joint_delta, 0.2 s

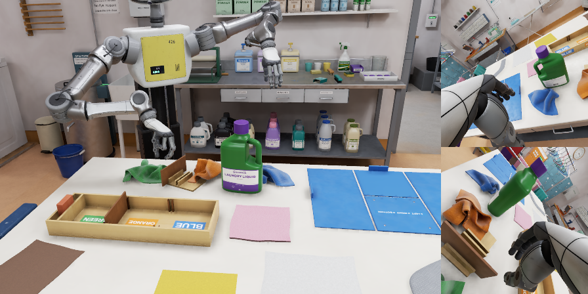R joints 35 55 -57 126 24 -68 36, 578 -194 148, 16 -20 -97, 80 60 1, 32, tips 15 27 134, 26 75 135, 7 75 135, -11 44 71. L joints 88 99 -92 138 66 -48 55, 542 337 364, 0 0 -100, -97 26 0, 104, tips 9 10 133, 25 -112 135, 7 -113 135, -11 -113 131. Torso joints 893. Base. Camera 1878 -572 746, -82 40 -40, 45 89 -4

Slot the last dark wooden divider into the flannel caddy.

R490439464514429427552500t500500500r500500499 Lm500500500 B500500500
